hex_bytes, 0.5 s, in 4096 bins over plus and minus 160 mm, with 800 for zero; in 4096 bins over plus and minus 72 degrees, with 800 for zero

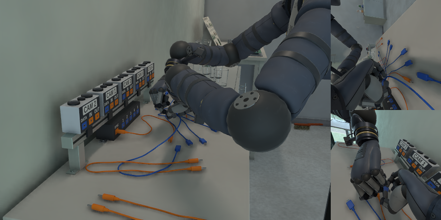R 19 319 933, 18 94 -29, -75 -5 -66, 4, tips 18 33 106, 18 59 108, 7 44 66, -10 42 59, -21 41 53. L 31 319 921, -47 71 53, -76 -1 -65, 2, tips 17 -34 106, 18 -59 107, 6 -43 74, -10 -40 66, -22 -39 59. Base. Camera 397, 0 31 95, 100 -1 0

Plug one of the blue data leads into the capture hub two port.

800800800800800800FE38008008008008008008008008008008008008008008007EB7FF81A800800800FFF8017D980681185280E800800800800800800800800800800800800
